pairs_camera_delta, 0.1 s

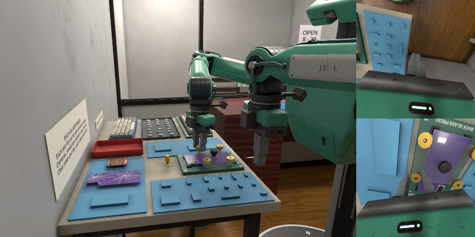R 76 98 869, 1 96 27, 51 23 -83, 30. L 183 91 551, 1 96 27, 16 27 -95, 0. Base. Camera 377, -1 -96 -27

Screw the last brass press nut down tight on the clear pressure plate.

R: position x=+0 y=+0 z=+0 rotation rx=-0.3 ry=-21.2 rz=-6.1 | L: position x=+0 y=+0 z=+0 grip=+1 | base forward=+0 left=+0 turn_left=+0.0
